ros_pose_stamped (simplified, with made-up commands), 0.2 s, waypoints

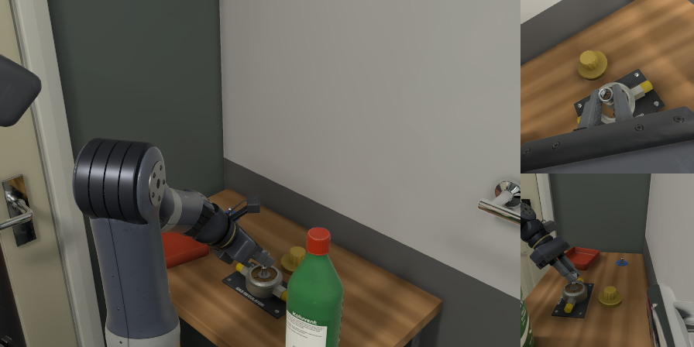R 438 42 84, 64 -29 -71, -41 -91 0, 19. Camera -360 -497 809, 72 50 -48, 57 -82 1
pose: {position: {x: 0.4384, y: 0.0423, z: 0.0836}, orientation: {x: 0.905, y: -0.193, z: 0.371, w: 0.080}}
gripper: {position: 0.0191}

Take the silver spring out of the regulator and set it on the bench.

pose: {position: {x: 0.4587, y: 0.0611, z: 0.0996}, orientation: {x: 0.908, y: -0.177, z: 0.373, w: 0.073}}
gripper: {position: 0.0002}
